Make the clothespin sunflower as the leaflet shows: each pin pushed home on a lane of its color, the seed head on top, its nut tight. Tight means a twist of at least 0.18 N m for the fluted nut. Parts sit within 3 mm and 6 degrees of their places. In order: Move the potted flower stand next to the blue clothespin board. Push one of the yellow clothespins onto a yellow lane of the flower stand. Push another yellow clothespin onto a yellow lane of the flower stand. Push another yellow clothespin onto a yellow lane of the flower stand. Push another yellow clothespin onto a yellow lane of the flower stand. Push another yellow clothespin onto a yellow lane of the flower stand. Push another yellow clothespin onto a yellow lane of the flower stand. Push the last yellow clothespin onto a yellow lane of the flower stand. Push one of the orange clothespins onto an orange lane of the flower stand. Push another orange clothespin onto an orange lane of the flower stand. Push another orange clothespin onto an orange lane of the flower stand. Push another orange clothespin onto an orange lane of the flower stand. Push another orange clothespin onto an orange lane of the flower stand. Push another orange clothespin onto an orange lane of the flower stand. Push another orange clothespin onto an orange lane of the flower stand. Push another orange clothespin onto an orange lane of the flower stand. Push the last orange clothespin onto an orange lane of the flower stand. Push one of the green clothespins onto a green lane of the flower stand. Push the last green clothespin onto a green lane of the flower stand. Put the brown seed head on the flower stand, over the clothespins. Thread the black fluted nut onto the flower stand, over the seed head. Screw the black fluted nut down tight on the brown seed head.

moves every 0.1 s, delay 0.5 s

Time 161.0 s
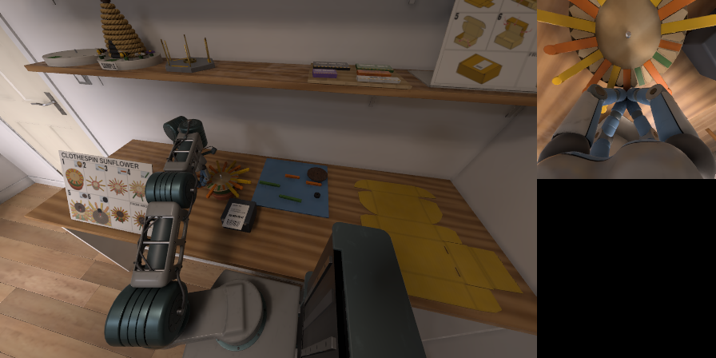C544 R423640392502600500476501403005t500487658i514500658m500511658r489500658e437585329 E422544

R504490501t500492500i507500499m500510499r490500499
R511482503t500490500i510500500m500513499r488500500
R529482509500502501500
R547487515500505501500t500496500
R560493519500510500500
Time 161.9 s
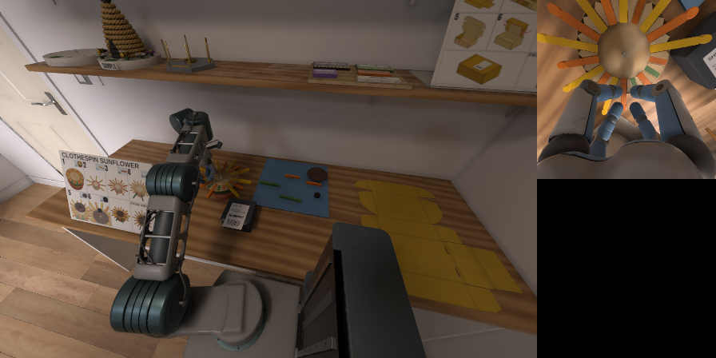C544 R432634395501600500474501403026t500477657i522500657m500522657r478500658e440579330 E422544

R565508520501516500500
R565509520500516500500e532511520
R564511520500516500500
R563513519501516500500
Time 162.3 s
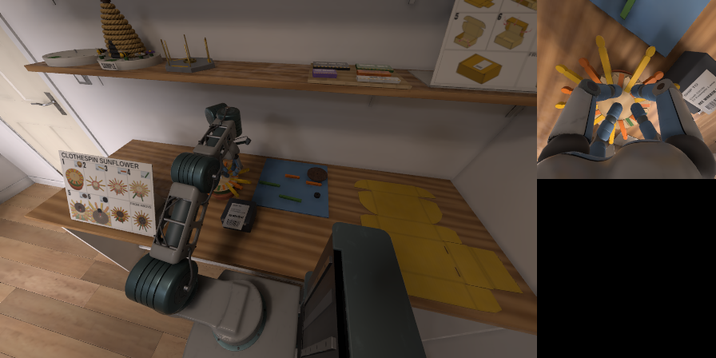C544 R459633403501600500455500411028t500477657i524500657m500524657r476500658e452577337 E422544

R564515520501516500500
R563517520501515500500
R562519519501514499500
R555521517501510499500
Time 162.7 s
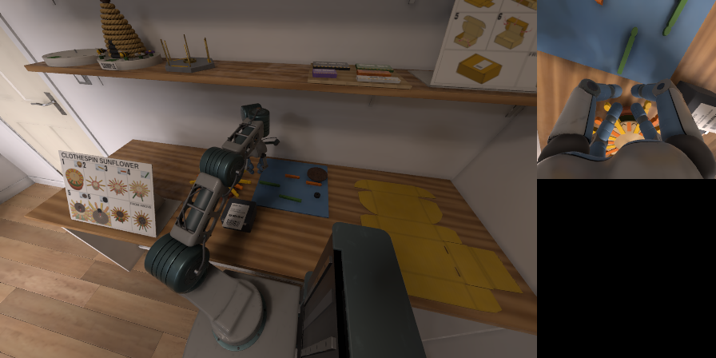C544 R487637412500600499435499424028t500477657i524500657m500524657r476500658e467580347 E422544

R546522515501505500500
R531521511
R518518506
R506510503501500499500
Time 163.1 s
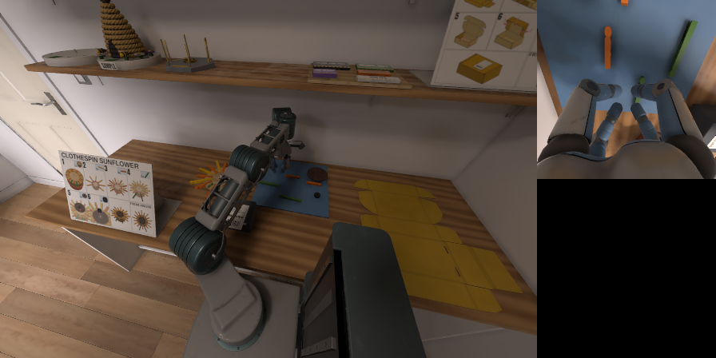C544 R515643420499600499419499441028t500477657i524500657m500524657r476500658e484585357 E422544

hold
R499500501
hold
R499501500t500504500i495500500m500496500r506500500
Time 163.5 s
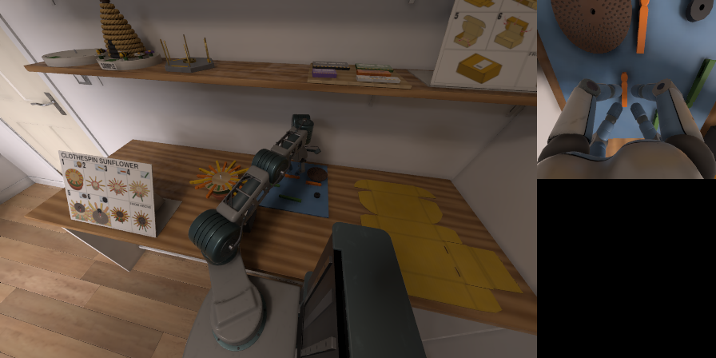C544 R532653425499600500415499447028t500477657i524500657m500524657r476500658e500594364 E422544

R500507500
R500512500t500505500i495500500m500496500
R500511500t500505500i495500500m500496500r506500499
R500505500t500505500i495500500m500496500r506500500
